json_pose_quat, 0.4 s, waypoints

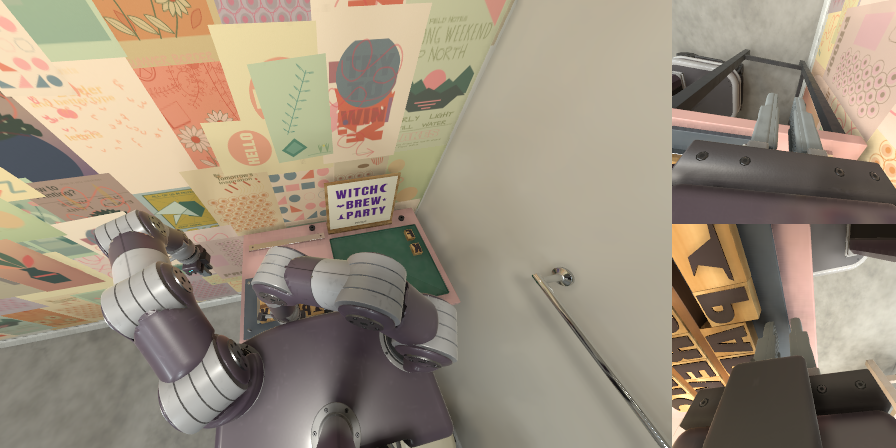R 212 94 32, 0 -1 -100, -100 0 0, 17. L 468 409 84, 0 0 -100, 100 0 0, 17. Base. Head -12 54. Camera 13 -11 907, 57 -12 -81, -20 -98 0
{"right": {"position": [0.212, 0.094, 0.032], "rotation": [0.003, 0.709, -0.706, 0.001], "gripper": 0.017}, "left": {"position": [0.468, 0.409, 0.084], "rotation": [0.001, 0.705, 0.709, 0.000], "gripper": 0.017}, "base": [0.000, 0.000, 0.000], "head": [-0.202, 0.950]}

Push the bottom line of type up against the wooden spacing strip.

{"right": {"position": [0.219, 0.031, 0.032], "rotation": [0.004, 0.708, -0.706, 0.000]}, "left": {"position": [0.468, 0.408, 0.084], "rotation": [0.001, 0.705, 0.709, 0.001]}}
